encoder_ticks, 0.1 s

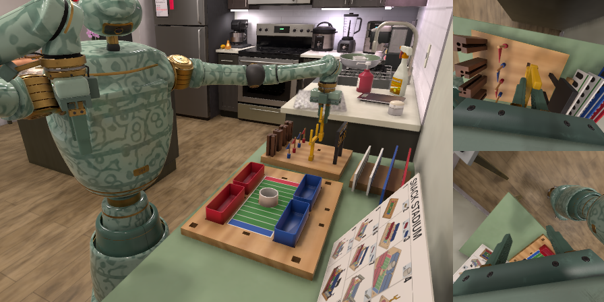R joints 122 56 -82 109 -125 143 107, 429 -272 347, 1 0 -100, -97 26 -1, 71. L joints 76 68 -45 50 113 -125 -58, 463 664 161, 1 0 -100, 98 21 1, 12. Torso joints 284. Base. Camera 993 -480 566, -62 67 -41, 73 68 0
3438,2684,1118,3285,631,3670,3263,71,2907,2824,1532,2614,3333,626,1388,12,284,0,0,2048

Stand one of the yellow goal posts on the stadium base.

3437,2684,1118,3285,631,3670,3263,71,3013,2811,1522,2602,3384,480,1483,0,284,0,0,2048
